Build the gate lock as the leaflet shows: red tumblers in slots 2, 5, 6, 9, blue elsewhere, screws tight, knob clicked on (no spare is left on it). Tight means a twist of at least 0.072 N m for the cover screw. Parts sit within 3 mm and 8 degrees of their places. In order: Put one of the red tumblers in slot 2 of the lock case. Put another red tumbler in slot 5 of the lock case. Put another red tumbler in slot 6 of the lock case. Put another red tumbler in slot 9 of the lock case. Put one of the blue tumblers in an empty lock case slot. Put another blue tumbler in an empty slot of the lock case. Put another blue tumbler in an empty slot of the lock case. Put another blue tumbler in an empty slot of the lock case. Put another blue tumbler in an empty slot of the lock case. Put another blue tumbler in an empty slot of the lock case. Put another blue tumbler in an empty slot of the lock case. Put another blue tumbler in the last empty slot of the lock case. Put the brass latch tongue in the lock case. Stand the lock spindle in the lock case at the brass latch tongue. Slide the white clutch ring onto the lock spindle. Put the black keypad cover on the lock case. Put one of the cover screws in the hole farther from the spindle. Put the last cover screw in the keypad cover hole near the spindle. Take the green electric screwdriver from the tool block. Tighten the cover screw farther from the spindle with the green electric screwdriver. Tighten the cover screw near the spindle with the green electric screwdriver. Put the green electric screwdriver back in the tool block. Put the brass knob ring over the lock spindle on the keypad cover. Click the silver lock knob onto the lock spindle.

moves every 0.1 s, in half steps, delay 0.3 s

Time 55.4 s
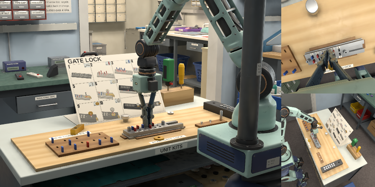C513 R505610620500600500586500550004e545480571

R500500500
hold
hold
hold
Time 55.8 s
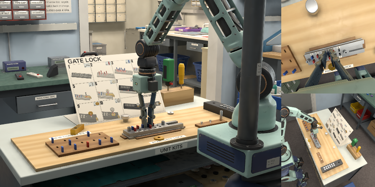C513 R505610620500600500586500550011e545480571

hold
R500482500
R496466499500500500516
R475464494
R448472487
R419486478
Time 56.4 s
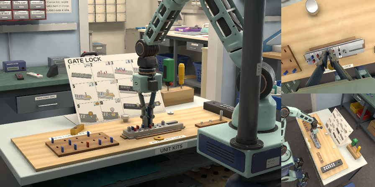C513 R505609620500600500587500550008e545479570

R402496471
R392502469
R390502468
R390502470
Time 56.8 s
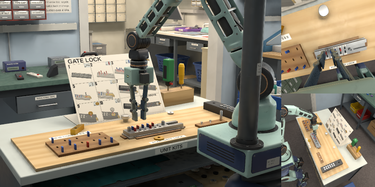C513 R495603617500600500587500550024e544479568

R392502471e443542488
R398502470e445544488
R407506475e450546494
R432524483
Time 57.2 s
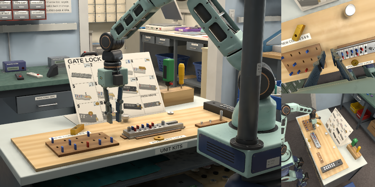C513 R471603610501600500587499550024e531487566

R461542490
R484542496
R496530499
R502516500
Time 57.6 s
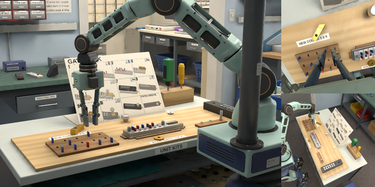C513 R452605605501600500586499550024e520498565

hold
hold
hold
R500500500500500500476
